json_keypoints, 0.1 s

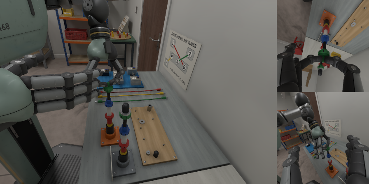R 369 -190 372, 30 95 -7, 94 -30 -12, 126, tips 0 -75 145, 23 74 147, 0 74 147, -23 74 147. L 418 -57 262, 23 -38 -90, 79 61 -6, 2, tips 0 12 128, 23 -79 145, 0 -8 130, -23 -77 146. Base. Camera 531 -424 503, -3 83 -56, 99 9 9
{"right": {"points": [332.9, -303.8, 380.7, 299.6, -167.3, 381.2, 437.6, -211.7, 363.5], "thumb": [0.0, -75.3, 145.1], "index": [23.0, 73.6, 146.7], "middle": [0.0, 73.6, 146.7], "ring": [-23.0, 73.6, 146.7]}, "left": {"points": [391.4, -12.0, 369.9, 427.4, -50.6, 261.5, 409.6, -64.2, 262.8], "thumb": [0.0, 12.3, 127.7], "index": [23.0, -78.6, 145.2], "middle": [0.0, -7.9, 130.2], "ring": [-23.0, -77.5, 145.5]}, "base": [0.0, 0.0, 0.000]}

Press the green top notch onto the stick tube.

{"right": {"points": [332.6, -303.6, 380.9, 299.3, -167.1, 381.1, 437.3, -211.6, 363.5]}, "left": {"points": [391.7, -12.0, 367.0, 426.5, -51.4, 258.7, 410.7, -63.5, 259.8], "thumb": [0.0, 11.8, 127.2], "index": [23.0, -78.5, 145.2], "middle": [0.0, -5.8, 128.7], "ring": [-23.0, -77.1, 145.7]}}
